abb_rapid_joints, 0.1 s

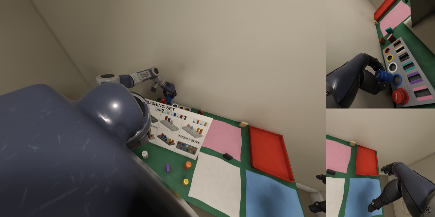R joints 60 57 -63 119 44 -98 34, 461 -239 310, 0 0 -100, 100 0 0, 96, tips 15 -12 123, 21 106 124, 4 106 125, -13 107 122, -28 104 102. L joints 78 73 -101 55 123 -57 -92, 485 498 123, 12 8 -99, -64 77 -2, 27, tips 14 -24 124, 23 -66 125, 6 -66 125, -10 -42 56, -22 -42 51. Torso joints 663. Base. Head 52 52. Camera 79 60 737, 38 48 -79, 79 -62 0
T_ROB_R: MoveAbsJ [59.7,56.5,-62.6,119.2,43.6,-97.8,33.9], vmax, fine, tool0;
T_ROB_R: g_MoveTo 96.0;
T_ROB_R: Set_thumb [14.9,-12.0,123.1];
T_ROB_R: Set_index [21.1,105.6,124.2];
T_ROB_R: Set_middle [3.9,106.3,125.3];
T_ROB_R: Set_ring [-12.6,106.7,121.6];
T_ROB_R: Set_little [-28.2,104.4,102.2];
T_ROB_L: MoveAbsJ [77.9,73.4,-101.2,54.7,122.7,-56.9,-91.7], vmax, fine, tool0;
T_ROB_L: g_MoveTo 26.6;
T_ROB_L: Set_thumb [14.4,-24.3,124.5];
T_ROB_L: Set_index [23.3,-66.3,125.5];
T_ROB_L: Set_middle [6.0,-65.7,125.1];
T_ROB_L: Set_ring [-9.8,-42.5,56.1];
T_ROB_L: Set_little [-21.9,-41.8,51.3];
Set_torso [663.3];
Set_base [0.0,0.0,0.0];
Set_head [51.9,52.1];

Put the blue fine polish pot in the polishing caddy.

T_ROB_L: MoveAbsJ [77.1,72.2,-100.9,52.8,122.6,-57.3,-92.7], vmax, fine, tool0;
T_ROB_L: g_MoveTo 11.8;
T_ROB_L: Set_thumb [16.1,-42.4,119.6];
T_ROB_L: Set_index [21.6,-54.4,121.8];
T_ROB_L: Set_middle [5.9,-59.2,122.9];
T_ROB_L: Set_ring [-10.0,-42.0,56.4];
T_ROB_L: Set_little [-21.3,-41.5,51.6];
Set_base [0.1,0.0,0.0];
